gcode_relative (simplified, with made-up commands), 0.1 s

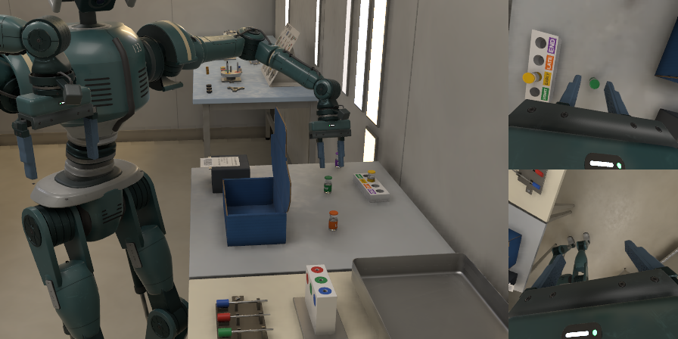R 361 -317 1178, 0 0 -100, 0 -100 0, 110. L 407 495 942, 26 -23 -94, -67 -74 -1, 44. Base. Camera 1187 -825 1521, -58 72 -37, 78 63 0

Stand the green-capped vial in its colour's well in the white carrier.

T2 G91 G1 X-0.7 Y-1.0 Z-1.6
